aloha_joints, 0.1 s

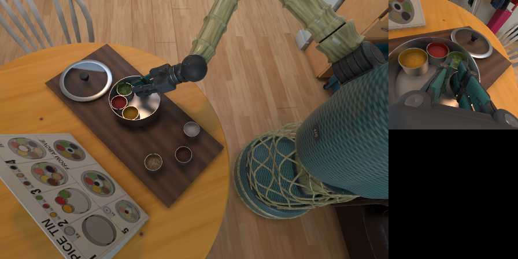R joints 109 46 66 116 39 61 88, 849 -154 843, 83 2 -56, 3 -100 1, 14. Torso joints 429. Base. Camera 716 297 1551, -9 -38 -92, -99 -1 10
[1.905, 0.801, 1.152, 2.028, 0.681, 1.069, 1.537, 0.13, 0.429, 0.000, 0.000, 0.000]

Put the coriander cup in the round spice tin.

[1.934, 0.800, 1.160, 2.028, 0.719, 1.075, 1.518, 0.13, 0.429, 0.000, 0.000, 0.000]
